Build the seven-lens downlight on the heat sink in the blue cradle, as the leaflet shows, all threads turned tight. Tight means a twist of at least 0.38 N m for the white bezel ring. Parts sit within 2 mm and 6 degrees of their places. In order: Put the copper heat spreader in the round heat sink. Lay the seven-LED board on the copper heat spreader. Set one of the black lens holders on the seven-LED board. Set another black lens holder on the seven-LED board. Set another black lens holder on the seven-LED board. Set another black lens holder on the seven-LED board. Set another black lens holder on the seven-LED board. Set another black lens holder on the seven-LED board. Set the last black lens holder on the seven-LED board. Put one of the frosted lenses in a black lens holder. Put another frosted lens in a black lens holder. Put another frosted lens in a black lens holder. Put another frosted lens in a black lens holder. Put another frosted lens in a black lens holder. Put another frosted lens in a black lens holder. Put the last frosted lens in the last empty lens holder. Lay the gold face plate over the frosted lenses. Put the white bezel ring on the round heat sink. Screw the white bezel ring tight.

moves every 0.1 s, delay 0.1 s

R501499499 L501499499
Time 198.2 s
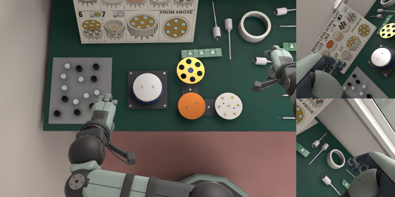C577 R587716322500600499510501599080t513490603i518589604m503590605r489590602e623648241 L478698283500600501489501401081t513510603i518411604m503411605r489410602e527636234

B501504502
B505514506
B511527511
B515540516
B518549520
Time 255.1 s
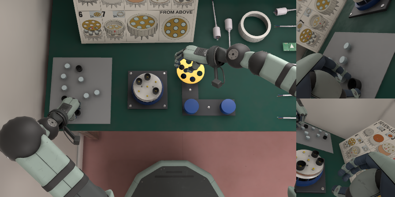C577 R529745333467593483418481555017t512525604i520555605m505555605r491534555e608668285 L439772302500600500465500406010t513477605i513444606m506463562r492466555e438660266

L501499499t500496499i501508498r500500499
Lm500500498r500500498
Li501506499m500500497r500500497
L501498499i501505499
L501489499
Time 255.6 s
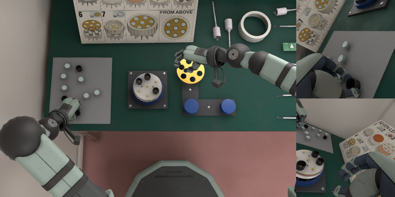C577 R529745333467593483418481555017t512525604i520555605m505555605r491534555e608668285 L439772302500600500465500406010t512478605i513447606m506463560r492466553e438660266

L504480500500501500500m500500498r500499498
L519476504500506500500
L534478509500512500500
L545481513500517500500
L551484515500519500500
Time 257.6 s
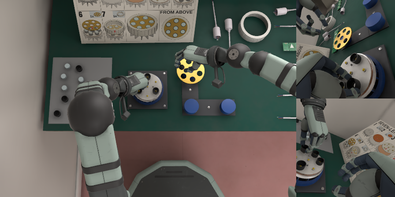C577 R529745333467593483418481555017t512525604i520555605m505555605r491534555e608668285 L495758318500600500418500443010t512478605i513447606m506463557r492465551e474650277

hold
hold
hold
L499500499
hold
hold
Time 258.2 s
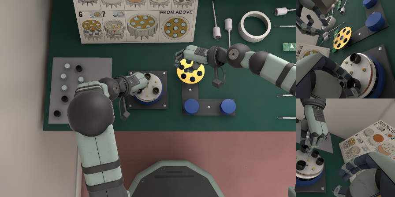C577 R529745333467593483418481555017t512525604i520555605m505555605r491534555e608668285 L494758318500600500418500443010t513477605i513447606m506463557r492465551e473650277

hold
L501501500
L501503501
L501503500
L500503499
L500502499
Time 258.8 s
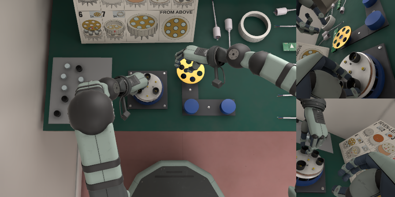C577 R529745333467593483418481555017t512525604i520555605m505555605r491534555e608668285 L495760319500600500418500443010t513477605i513447606m506463557r492465551e473652278

L500502499
hold
hold
hold
Lt501497499i500502499
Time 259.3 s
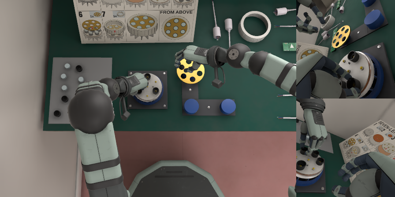C577 R529745333467593483418481555017t512525604i520555605m505555605r491534555e608668285 L495761319500600500418500443010t513477605i513447606m506463557r492465551e473652278

Lt500501500i500501500
Li500499500
Lt500501500
Lt500501500i500499500
Lt500501500i500499500
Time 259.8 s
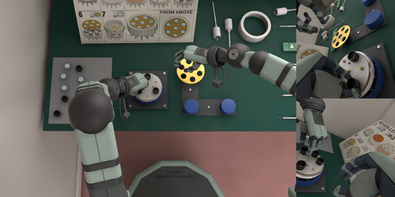C577 R529745333467593483418481555017t512525604i520555605m505555605r491534555e608668285 L495761319500600500418500443013t513479605i513445606m506463557r492465551e473652278

Lt500504500i500495500
L500498499i500494500m500500502r500501502
L500490500t500502500i500496500r500501503
L498483500t500498500i500501500m499500504r500501504
L487483505500497500500t500501499i500499499
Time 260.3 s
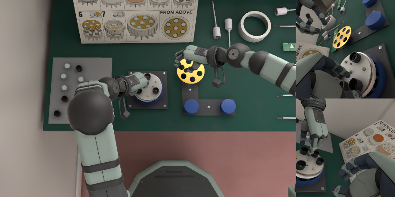C577 R529745333467593483418481555017t512525604i520555605m505555605r491534555e608668285 L494757319500600500418500443018t512482605i513440606m506463560r492466554e473650276

L474488510500493500500
L462496516500490500500t500502500m500500501
L457502518500488500500
L454507518500486500500
L455509518500485500500
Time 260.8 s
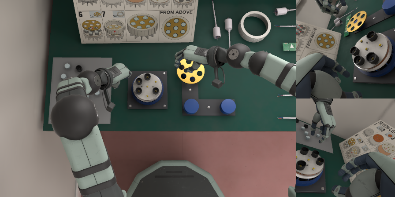C577 R529745333467593483418481555017t512525604i520555605m505555605r491534555e608668285 L475756327500600500430500429020t512483605i513439605m505463562r492467555e463651275

L455511518500485500500
L455511519500485501500
L456511518500485501500
L457510518500485500500
L459509516501486500500
